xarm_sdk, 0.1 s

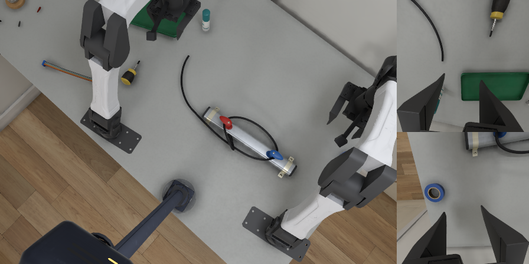R 398 -293 117, -6 1 -100, 1 100 1, 75. L 399 293 108, -1 0 -100, 0 100 0, 75. Camera 6 -72 1026, 18 13 -97, 53 -85 -1
right.set_servo_cartesian([398.4, -293.0, 117.2, 179.6, -3.2, 179.6])
right.set_gripper_position(850)
left.set_servo_cartesian([398.9, 293.3, 108.2, -179.9, -0.6, -179.9])
left.set_gripper_position(850)

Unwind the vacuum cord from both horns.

right.set_gripper_position(752)
